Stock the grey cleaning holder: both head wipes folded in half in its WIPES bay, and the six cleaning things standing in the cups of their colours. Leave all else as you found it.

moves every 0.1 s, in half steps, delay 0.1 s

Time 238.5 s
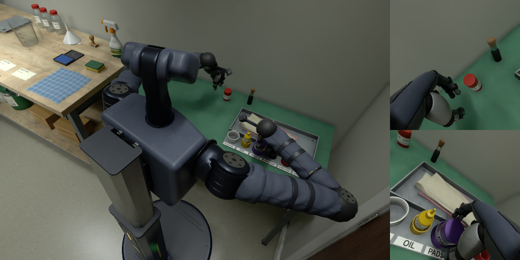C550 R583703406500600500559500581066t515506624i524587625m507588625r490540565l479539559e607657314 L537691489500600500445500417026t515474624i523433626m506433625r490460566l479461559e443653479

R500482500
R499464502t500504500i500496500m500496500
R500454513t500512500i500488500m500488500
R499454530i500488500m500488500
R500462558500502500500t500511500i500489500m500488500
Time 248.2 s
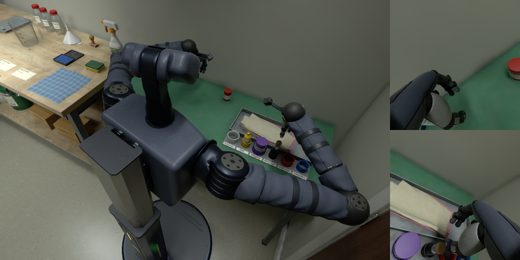C550 R603683405500600500569500573032t515523624i524570625m507571625r490540566l478539560e608649309 L512688513500600500452500412040t515481624i523425626m506426626r490460566l479461559e422650477

R505496504 L419488577500490500500
L421488575500492500500e459486488
L422490576502492501500e467484490
R500502500 L425490573502492501500
L432492566500492500500
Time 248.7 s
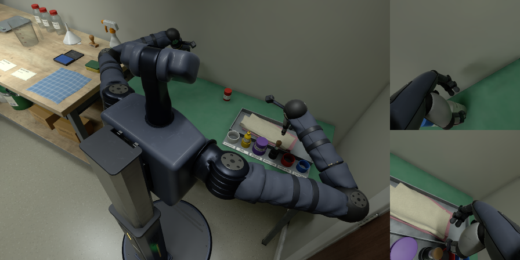C550 R604682406500600500569500573032t515523624i524570625m507571625r490540566l478539560e608648311 L491685534500600500460500408040t515481624i523425626m506426626r490460566l479461559e411647474

L448494550500494500500
L464494533500496500500
L482496516
hold
hold
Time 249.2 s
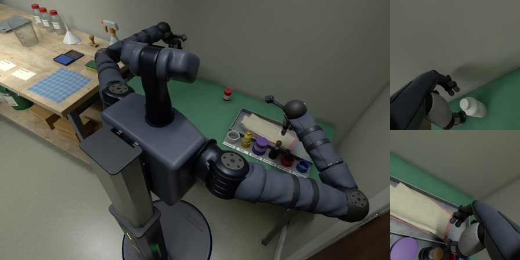C550 R604682406500600500569500572032t515523624i524570625m507571625r490540566l478539560e608648311 L480683544500600499463499407040t515481624i523425626m506426626r490460566l479461559e407647473

hold
hold
L500510500
L503522500
L503532500
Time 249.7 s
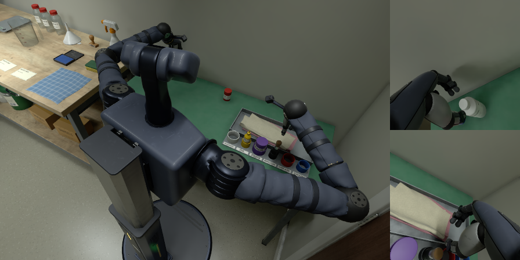C550 R604682406500600500569500572032t515523624i524570625m507571625r490540566l478539560e608648311 L480685544500600500463499407040t515481624i523425626m506426626r490460566l479461559e407647473

L500536500t500494500i500506500m500505500
L500532500t500487500i500513500m500512500
L500520500t500496499i500503499m500501499
L500510500t500492499i500504499m500503499r500500499l500500499
Lt501488497i499506498m500505498r500500497l500500497
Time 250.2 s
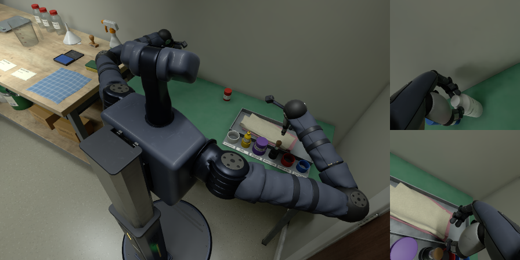C550 R604682406500600500569500572032t515523624i524570625m507571625r490540566l478539560e608648311 L480693544500600500463499407025t515473624i524433625m506432625r490460566l479461559e407649473

Lt501485497i499508498m500509498l501500497
Lt501489497r500500497
Lr500500497l501499498
Ll500500498
L500496500r500500497l500500498
